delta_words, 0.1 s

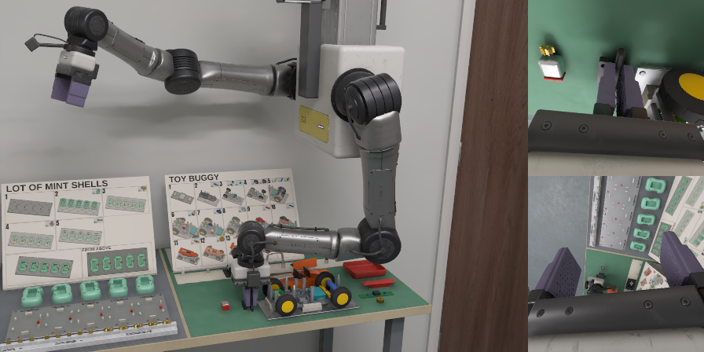R -446 163 1299, -24 95 -19, -61 0 80, 94. L -22 693 1366, 0 100 0, 97 0 23, 6. Base. Camera 1496, 1 25 97, 100 -2 0

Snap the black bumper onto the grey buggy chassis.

R right 0 L right 1 up 6 tipaway 0 close 6 B500500500
